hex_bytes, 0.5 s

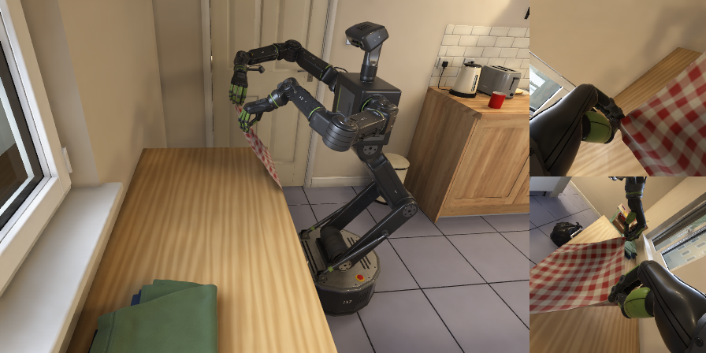R -88 499 1505, -14 95 -28, 16 -26 -95, 0, tips 14 56 118, 22 46 122, 3 59 127, -13 50 122, -28 52 109. L -38 499 1211, -27 96 -1, 96 27 7, 0, tips 12 -52 119, 21 -54 125, 4 -58 126, -12 -50 122, -28 -52 109. Base. Camera 1574, 3 51 86, 100 -5 0

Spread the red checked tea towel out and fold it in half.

7F77FC807801807802FFF8008008008008008008008008008008008008008008008027F480A800800800FFF800800800800800800800800800800800800800800800800800800
